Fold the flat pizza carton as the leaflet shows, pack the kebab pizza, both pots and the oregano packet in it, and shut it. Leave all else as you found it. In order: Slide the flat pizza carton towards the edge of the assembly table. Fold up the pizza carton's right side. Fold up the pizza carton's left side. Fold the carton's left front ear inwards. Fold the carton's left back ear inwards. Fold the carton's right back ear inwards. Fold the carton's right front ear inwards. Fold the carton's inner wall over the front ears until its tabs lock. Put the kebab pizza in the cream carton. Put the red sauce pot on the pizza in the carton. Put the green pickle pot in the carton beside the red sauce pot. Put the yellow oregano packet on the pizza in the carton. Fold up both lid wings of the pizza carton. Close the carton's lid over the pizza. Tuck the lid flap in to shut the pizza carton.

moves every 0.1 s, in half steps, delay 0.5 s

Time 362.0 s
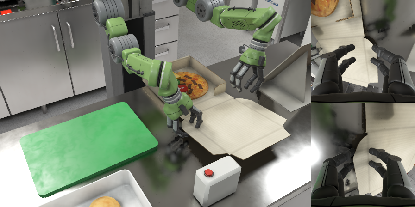C539 R535689446540591507578462549030t518476646i518521646m482522646r482476646e476649510 L591678484476593472588533534039t519528646i518472646m482473647r482528646e565632566

hold
hold
hold
L496500501
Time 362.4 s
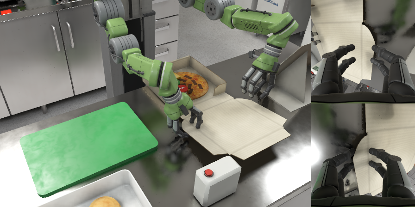C539 R535689446540591507578462549030t518476646i518521646m482522646r482476646e476649510 L596678480471591470583539540039t519528646i518472646m482473647r482528646e570629562

L496500499
hold
hold
hold
L503516508500498500500
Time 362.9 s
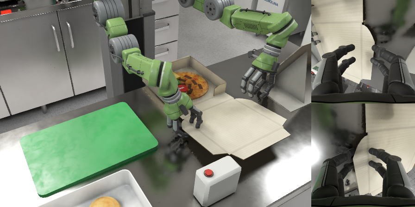C539 R535689446540591507578462549030t518476646i518521646m482522646r482476646e476649510 L596678480472591470583539540039t519528646i518472646m482473647r482528646e570629562

L504536511500496500500
L505546513500494500500
L506542513
L506534511499496498500
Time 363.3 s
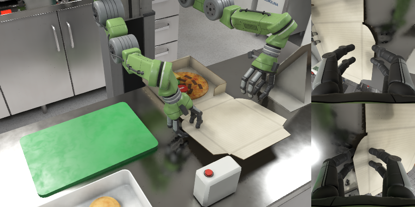C539 R535689446540591507578462549030t518476646i518521646m482522646r482476646e476649510 L595678479472591470583539539039t519528646i518472646m482473647r482528646e569629562

R501498502 L500524506
R507498502500498500500 L489512498
R514496504500494500500 L478502491
R517496505500494500500 L472500486m500499500
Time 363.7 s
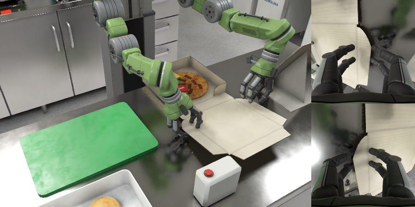C539 R535689446540591507578462549030t518476646i518521646m482522646r482476646e476649510 L596686481472591469582539542039t519528646i518472646m482473647r482528646e569632564

R516498503499496503500 L472500486t500503501i500498500m500496500r500502500
R512502504492498513500t500501500r500501500 L477502489507498489500m500496500
R510506505485502524500t500501500r500501500 L485506493515496476500i500498500r500501500
R509508507481504530500t500500499i500502500m500502500r500501499 L485510494519494470500m500499500
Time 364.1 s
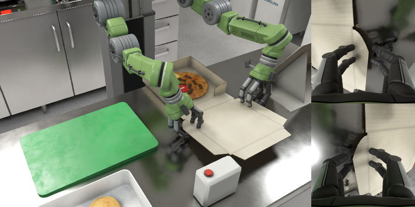C539 R536689446540591508578462550030t518475646i518521646m482522646r482476646e476648509 L596690481473591469582539543039t519527646i518472646m482474646r482528646e568635565

R511508509480506533500t500500499i500503500m500504500r500501499 L487510494519494468500i500501500m500501500
R512506511480506534500t500500499i500505501m500505501r500501499 L485508494519494468500t500494499i500506499m500507499r500493499
R517502511480506533500t500500499i500508501m500507501r500501499 L485504493519494468500t500490497i500510498m500511498r500487497
R522494514481504530500i500509502m500508502r500503499 L479498488517494469500t500487496i500511498m500512497r500484496
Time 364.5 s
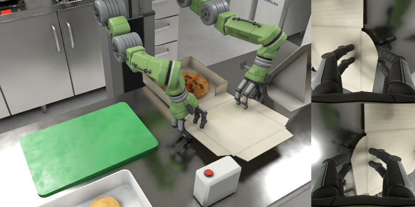C539 R538690446534594505579468553032t519473647i518521646m482521646r482472647e479646509 L592690479479594472583532545045t519532647i518471646m482470646r482531646e566635563

R526488519483504525500i500511503 L472492486514496474500t500488497m500509498
R529482522t500502500i500506503m500502501r500504499 L466486482t500493499i500501501m500501500r500493499
R530480519499500503500t500507499i500494499m500492498r500510498 L467480480501500497500t500496500m500496501r500498500
R529486505t500513498i500486497m500486497r500516497 L483484476498500501500t500499501i500495502m500493502r500497500
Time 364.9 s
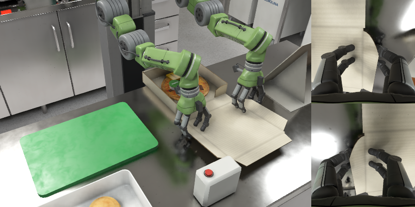C539 R539692447512599492585494552035t519468647i518520644m482522645r482467647e485646512 L591692478501599485586507551045t519534647i518473645m482473646r482532647e560635559

R527494486t500515498i500486496m500486496r500517497 L500490470t500499500i500496501m500494502r500496499
R524500479499498498500 L510494469i500496501m500495502r500495499
R523500475i500496499m500496499 L514494468t500497499i500496500m500496500
R523500475t500506499i500501501m500501501r500508499 L512492468498498501500t500495499i500498500m500499500
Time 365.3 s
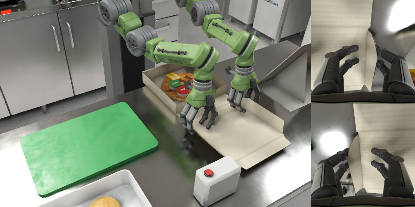C539 R543690449499599483586510550049t519462647i518527647m482528647r482463647e492643516 L587690476515599493584491553032t519529646i518481644m482482644r482529646e554632554

R519498476t500503499i500503501m500503501r500504499 L511492471t500495499i500501499m500501499r500492498
R504500482503498497500t500501500i500501500m500501500r500501500 L510494486496500501500t500498500i500502500m500501500r500497499
R488504483507498495500t500499500i500499499m500499499r500499500 L510496499495502504500t500500501i500501500r500501500
R479506482513498500500i500500499m500500499 L511498507495502504500t500500501r500501500
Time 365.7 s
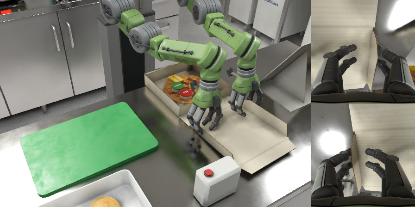C539 R549689444499599483586509551026t519471646i518512643m482513643r482471646e497637511 L590690470514599494584491553043t519534647i518475646m482474646r482535647e556627547

R479506482515500506500t500499500i500501500m500501500r500499500 L513500508495500504500t500499499i500499500m500499500
R485510488t500499500i500503500m500503500r500498500 L513504506t500498499
R490518497503500501500t500497500i500504501m500504501r500497500 L515504506r500499500
R493522505i500503500m500503500r500499500 L513502508498500501500r500498500
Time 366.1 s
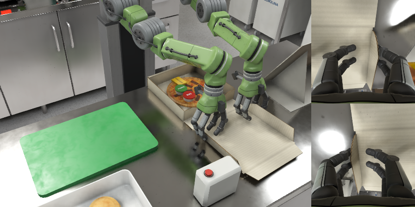C539 R551689439500599485585508552029t519469646i518514643m482514643r482469646e499631508 L592690466513599493584493553043t519535647i518476645m482475646r482535647e558624544

R496518506r500501500 L509502507r500497500
R494512506 Lt500499500
Lt500498500
Rt500501500i500503503 Lr500498500
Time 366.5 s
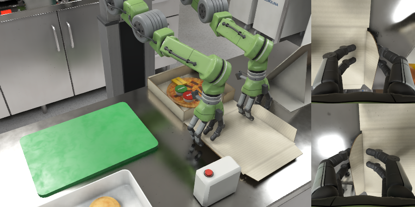C539 R547692436498600493585506552033t519466646i518516643m482516643r482468646e500621501 L596691467511599490585496553044t519535647i518475646m482474646r482536647e561625546

hold
Ri500504504
L499498503
Ri500505504 L498498494503500501500
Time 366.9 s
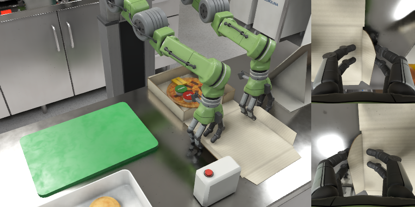C539 R548694436498600492585505552034t519465646i518515641m482517643r482468646e500619500 L597691468510599489585497553043t519534647i518475646m482474646r482534647e562625546

L497494484510498503500
Ri500506504 L488488479511498502500
Re501502502 L476484481506500500500e495468466
Ri500508504r500501500 L471484485t500498500e487490481
Re501504502 L469488485e487494488
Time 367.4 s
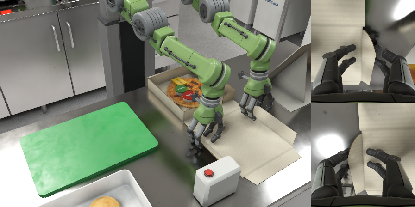C539 R548693436499600493585505552034t519465646i518515642m482518643r482468646e500619500 L597691467510599490585497553042t519533647i518475646m482474646r482533648e562624545

Ri500509504 L467492484497500503500t500495499
Rt500501499i500510504r500502499 L464496483496500506500t500494499r500495499
L464502483496500506500t500493499r500493499
Ri500512504 L465510485494500508500t500494499i500502500m500503500r500492498
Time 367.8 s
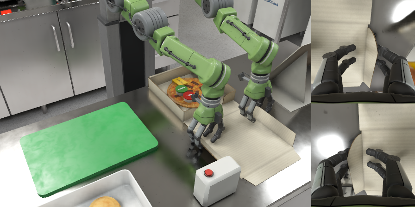C539 R548693436498600493585505552033t519465646i518515642m482518643r482468646e500619500 L595690464509600496584495554045t519536647i518475646m482474646r482534648e563617539

Ri500513505 L470518487494502508500t500491498i500507499m500508499r500488497
Ri500514505 L475526490494502508500t500488498i500511498m500511498r500485497
Ri500514505r500501500 L481524494t500491499i500505499m500504499r500492499
Ri500515505 L485518499t500492499i500497500m500497500r500490499
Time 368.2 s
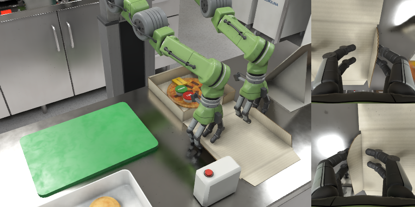C539 R547694436498600493585505552032t519465646i518513642m482518643r482468646e500619500 L589688460507600494584497554047t519538647i518475646m482474646r482537648e560615536

Rt499501500i500516505 Lt499491499i500494501r500493499
Rr500501501 Lt499492499i500493501m500494501r500497500
Rt500501501i500517506 Lt500493499i500494501m500494501r500501500
Rt500501501i500517506 Lt500494500i500495501m500495501r500503501
